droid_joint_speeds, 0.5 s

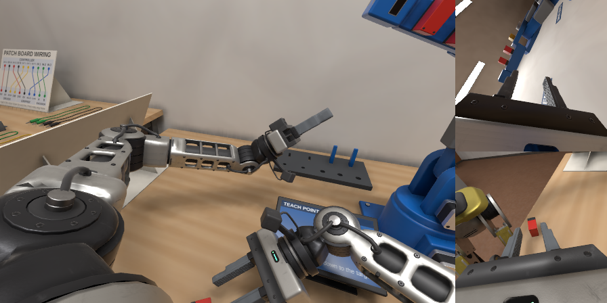R joints 72 -7 -93 78 -48 68 -81, 201 202 63, -78 39 -49, 45 89 0, 38. L joints 60 68 -78 95 -122 -56 51, 530 255 277, 52 -59 62, 85 38 -35, 51. Torso joints 230. Base. Head 50 30. Camera 98 69 428, 56 66 -50, 77 -64 0

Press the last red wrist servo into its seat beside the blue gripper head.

[-0.03, -0.04, -0.03, -0.03, -0.03, -0.02, -0.02, 0.65, 0.00, 0.00, 0.00, 0.00, 0.00, 0.00, 0.00, 0.54, 0.000, 0.000, 0.000, 0.000, 0.00, 0.00]
